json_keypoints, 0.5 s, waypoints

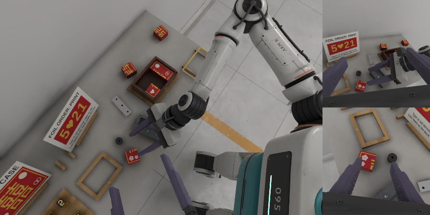R 484 -82 88, 49 41 -77, 62 -79 -2, 62. L 447 25 345, 48 -75 -47, -65 -65 38, 128. Camera 445 26 859, -1 -31 -95, -97 -23 9
{"right": {"points": [424.8, -131.0, 180.0, 458.3, -50.0, 88.5, 508.8, -114.1, 86.6]}, "left": {"points": [389.9, 114.2, 400.9, 398.5, -23.8, 373.2, 495.3, 73.0, 316.9]}}

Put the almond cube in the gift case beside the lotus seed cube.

{"right": {"points": [419.6, -85.1, 156.1, 464.1, -9.7, 64.4, 506.8, -79.3, 64.4]}, "left": {"points": [389.8, 114.1, 400.5, 398.4, -23.9, 372.9, 495.2, 72.8, 316.5]}}
